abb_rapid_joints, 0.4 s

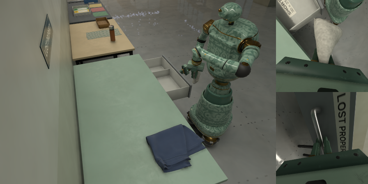R joints -20 45 -39 108 -65 -53 39, 329 -280 706, 93 0 -37, 37 0 93, 12. L joints 97 43 -82 107 135 -116 -32, 463 177 1000, -7 -7 -99, -72 69 0, 13. Torso joints 300. Base. Camera 1194 1154 1791, -22 -75 -63, -95 31 -3
T_ROB_R: MoveAbsJ [-19.8,44.7,-39.1,107.7,-64.9,-52.6,38.7], vmax, fine, tool0;
T_ROB_R: g_MoveTo 11.7;
T_ROB_L: MoveAbsJ [96.9,43.4,-82.3,106.5,134.9,-116.1,-31.7], vmax, fine, tool0;
T_ROB_L: g_MoveTo 12.8;
Set_torso [299.6];
Set_base [0.0,0.0,0.0];

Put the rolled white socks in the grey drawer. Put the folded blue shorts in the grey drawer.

T_ROB_R: MoveAbsJ [-20.9,44.7,-39.2,108.2,-65.5,-53.2,39.3], vmax, fine, tool0;
T_ROB_R: g_MoveTo 0.0;
T_ROB_L: MoveAbsJ [96.9,43.6,-82.3,106.7,134.8,-116.0,-31.5], vmax, fine, tool0;
T_ROB_L: g_MoveTo 9.2;
Set_base [-0.1,0.0,0.0];
